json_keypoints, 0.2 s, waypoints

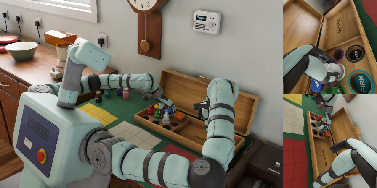R 481 -350 202, 0 0 -100, 70 72 0, 81, tips 13 -10 103, 18 89 104, 3 90 105. L 626 -69 50, 0 0 -100, -56 83 0, 23, tips 13 -21 104, 18 -56 105, 3 -57 105. Base. Camera -282 -744 733, 66 61 -45, 68 -73 0
{"right": {"points": [480.2, -349.7, 322.2, 445.5, -385.7, 202.1, 515.5, -313.5, 202.4], "thumb": [12.6, -10.4, 103.3], "index": [17.8, 89.0, 104.3], "middle": [3.4, 89.6, 105.3]}, "left": {"points": [625.2, -69.6, 170.2, 613.5, -51.6, 50.2, 637.8, -87.3, 50.3], "thumb": [12.5, -21.0, 104.1], "index": [17.7, -56.1, 104.7], "middle": [3.1, -57.5, 105.0]}, "base": [0.0, 0.0, 0.000]}

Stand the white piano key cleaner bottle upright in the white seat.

{"right": {"points": [480.2, -349.6, 322.2, 445.5, -385.6, 202.0, 515.6, -313.4, 202.3]}, "left": {"points": [624.6, -69.4, 167.2, 617.1, -57.7, 47.2, 632.9, -80.9, 47.2], "thumb": [12.3, -29.7, 102.0], "index": [18.1, -52.1, 103.9], "middle": [3.7, -51.9, 103.1]}, "base": [-0.1, 0.1, 0.000]}
